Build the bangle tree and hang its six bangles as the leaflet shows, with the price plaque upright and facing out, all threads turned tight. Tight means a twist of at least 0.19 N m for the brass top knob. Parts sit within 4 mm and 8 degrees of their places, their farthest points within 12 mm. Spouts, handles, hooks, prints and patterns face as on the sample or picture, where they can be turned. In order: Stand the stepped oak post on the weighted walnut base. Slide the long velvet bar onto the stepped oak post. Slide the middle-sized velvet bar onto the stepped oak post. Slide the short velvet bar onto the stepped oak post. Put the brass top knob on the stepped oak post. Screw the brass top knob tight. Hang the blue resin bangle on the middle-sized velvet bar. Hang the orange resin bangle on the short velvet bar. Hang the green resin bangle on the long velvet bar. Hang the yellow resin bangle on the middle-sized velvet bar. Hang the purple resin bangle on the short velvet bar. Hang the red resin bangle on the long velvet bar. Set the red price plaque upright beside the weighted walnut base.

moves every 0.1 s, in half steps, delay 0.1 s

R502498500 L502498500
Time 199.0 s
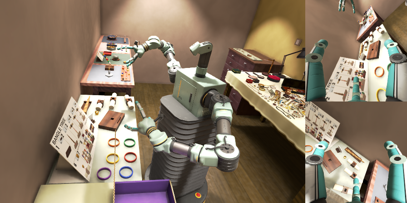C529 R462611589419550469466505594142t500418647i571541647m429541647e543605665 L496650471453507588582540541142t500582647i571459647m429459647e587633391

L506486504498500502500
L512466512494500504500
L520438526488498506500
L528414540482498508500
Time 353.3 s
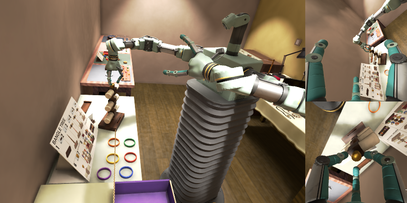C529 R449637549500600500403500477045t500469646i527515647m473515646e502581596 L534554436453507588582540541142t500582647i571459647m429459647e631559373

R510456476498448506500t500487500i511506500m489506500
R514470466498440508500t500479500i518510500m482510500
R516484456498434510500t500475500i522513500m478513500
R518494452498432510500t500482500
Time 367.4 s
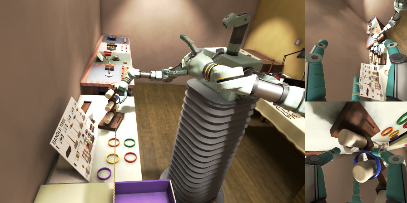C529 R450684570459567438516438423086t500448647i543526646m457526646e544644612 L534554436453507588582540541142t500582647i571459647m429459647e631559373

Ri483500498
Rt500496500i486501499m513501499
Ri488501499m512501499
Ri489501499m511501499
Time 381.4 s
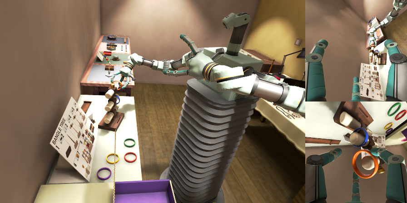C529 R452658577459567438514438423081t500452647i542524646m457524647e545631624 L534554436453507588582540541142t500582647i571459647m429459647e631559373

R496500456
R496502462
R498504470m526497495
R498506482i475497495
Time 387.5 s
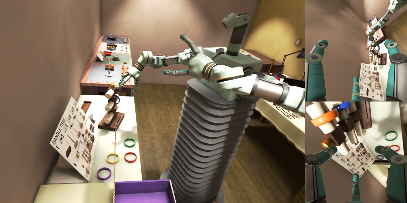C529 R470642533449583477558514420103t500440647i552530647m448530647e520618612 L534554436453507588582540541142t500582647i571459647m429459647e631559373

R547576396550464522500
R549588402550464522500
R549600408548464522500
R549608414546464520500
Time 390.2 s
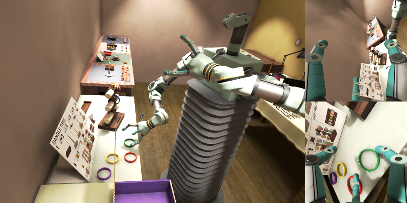C529 R486705495426567503567575497103t500440647i552530647m448530647e522650561 L534554435453507588582540541142t500582647i571459647m429459647e631559373

R488528504
R490524504
R492520502t500505500i497498500m503498500
R496514502t500512500i490494500m510494500
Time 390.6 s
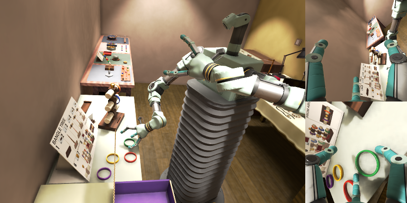C529 R484711495425567504566575497103t500440647i552530647m448530647e522650559 L534554435453507588582540541142t500582647i571459647m429459647e631559373

R500508502m510494500
R502504502t500501500i498499500m502499500
R502502502t500502500i495497500m505497500
Rt500505499i489495499m510495499
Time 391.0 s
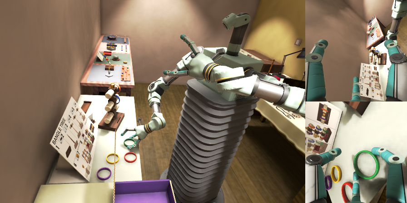C529 R483713495425566503566575497085t500450647i545525647m456525647e523650559 L534554435453507588582540541142t500582647i571459647m429459647e631559373

Rt500509499i487493498m513493498
Rt500512498i483492497m517491497
Rt500498501i498501500m502501500
Rt500495501i498503500m502503500
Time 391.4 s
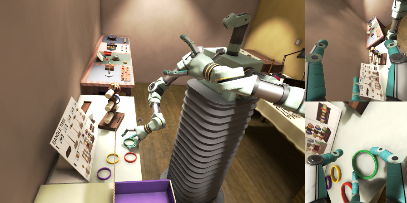C529 R483714495425567503566575497076t500457646i543521646m457521646e523650559 L534554435453507588582540541142t500582647i571459647m429459647e631559373

hold
Ri496503500m504503500
Ri495502500
Rm505501500
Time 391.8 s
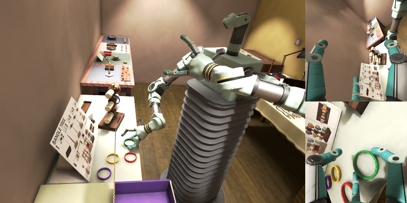C529 R483713495425567503566575497082t500453647i544524646m456524646e523650559 L534554435453507588582540541142t500582647i571459647m429459647e631559373

R500486504i494501500
R500468504i494500500m506500500
R500444504500502498500i493499500e484484508
R500424506498504494500m507499500
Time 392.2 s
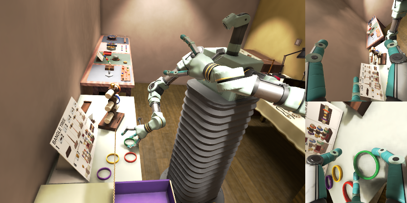C529 R483711495426567503567574497083t500453647i544526647m456526647e522650559 L534554435453507588582540541142t500582647i571459647m429459647e631559373

R498400514496510488500i493498500m507498500
R496378528490516482500i492498500m508498500
R494370548484526474500i492497500m508497500
R493374566476536470500m509497500e484478548
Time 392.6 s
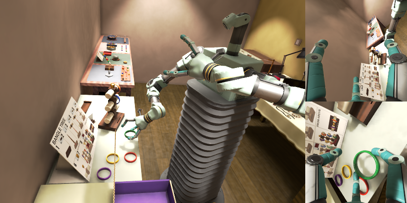C529 R483691499433574506573567487082t500452647i543525647m456525647e519646565 L534554435453507588582540541142t500582647i571459647m429459647e631559373

R495396580472544468500i491497499e487476554
R497420586468548470500m510497499
R501444588464552472500i490497499
R505464586460552474500
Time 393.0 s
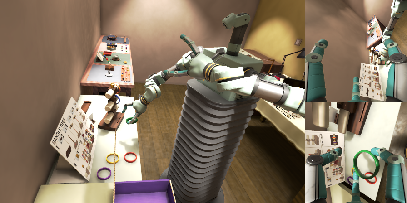C529 R482677510448585507577550460081t500452647i543524647m457524647e517643573 L534554435453507588582540541142t500582647i571459647m429459647e631559373

R509480584458552478500i489498499m510498499
R511490582458550480500m511498499
R513500580456548480500i488498498
R515506578454548482500e555486609
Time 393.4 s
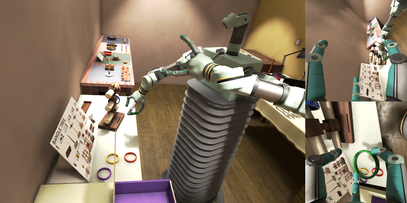C529 R484674526463593497562523425081t500452647i543524647m457524647e521637594 L534554436453507588582540541142t500582647i571459647m429459647e631559373

R519512578452546482500i488498498m512498498e569486613
R521518578450544482500i488498498e581482613
R521524578448542482500i487498498e591474615
R523528576448540482500m513498498e599466609
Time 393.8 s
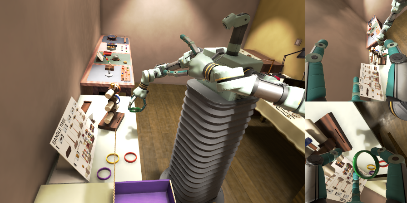C529 R487677537470593481543496410081t500452647i543523646m457524647e530635609 L534554436453507588582540541142t500582647i571459647m429459647e631559373

R525530576446536481500e607464601
R529532576446532481500i486499499e611466587
R531536580444530481500m514498499e617474573
R535540588444528479500e621484557
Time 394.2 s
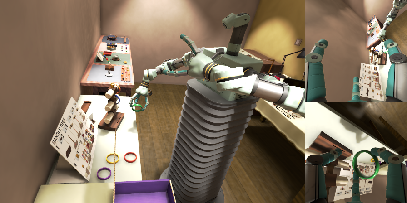C529 R492683551474586455519459411081t500452647i543524646m457524646e554628631 L534554436453507588582540541142t500582647i571459647m429459647e631559373

R535538594448526482500i485498499
R535532600456520486500
R531520592470514492500m515498498
R525506574i484498498
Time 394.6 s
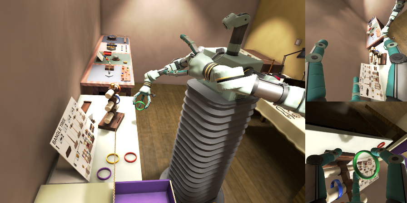C529 R498689565475574438504437423081t500452647i543524647m457524647e569626636 L534554436453507588582540541142t500582647i571459647m429459647e631559373

R516498548m516498498
R508496524
hold
Ri483498498m517498498
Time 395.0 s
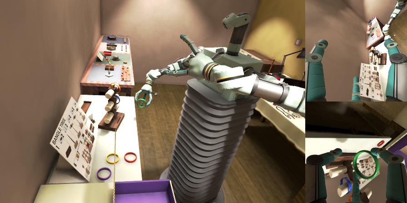C529 R500689573475572435502433425081t500452647i543524647m457524647e576625638 L534554436453507588582540541142t500582647i571459647m429459647e631559373

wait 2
Ri482498498
R504498500m518497498
R506498498
hold
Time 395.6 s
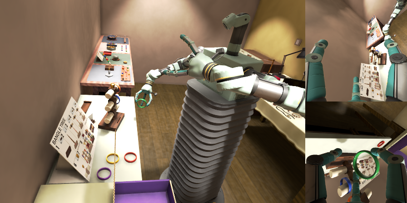C529 R500689573475572435502434425081t500452647i543524647m457524647e577625638 L534554436453507588582540541142t500582647i571459647m429459647e631559373

Ri481498498m519497498
Ri481498497
hold
Ri480498497m519497497
B501499500
Rm520497497 B505493500
